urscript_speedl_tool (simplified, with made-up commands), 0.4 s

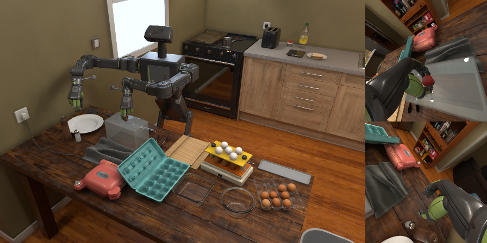R -627 857 1572, 0 100 0, -2 0 -100, 42, tips 15 18 125, 24 75 126, 7 75 126, -10 41 66, -22 40 59. L -366 953 1629, 2 100 -1, 3 1 100, 26, tips 15 -26 124, 24 -66 125, 6 -67 124, -9 -40 62, -21 -39 56. Base. Camera 1910, 0 52 86, 100 -1 0

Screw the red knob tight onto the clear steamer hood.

right: speedl(in_tool([0.000, 0.000, 0.000, 0.00, 0.00, 0.00]), a=5)
right: rq_move(143)
right: set_thumb([0.000, 0.000, 0.000])
right: set_index([0.000, 0.000, 0.000])
right: set_middle([0.000, 0.000, 0.000])
right: set_ring([0.000, 0.000, 0.000])
right: set_little([0.000, 0.000, 0.000])
left: speedl(in_tool([0.001, 0.000, 0.000, 0.02, 0.02, 1.38]), a=5)
left: rq_move(225)
left: set_thumb([0.000, 0.000, 0.000])
left: set_index([0.000, 0.000, 0.000])
left: set_middle([0.000, 0.000, 0.000])
left: set_ring([0.000, 0.000, -0.006])
left: set_little([-0.001, 0.001, -0.005])
set_base([0.000, 0.000, 0.000])
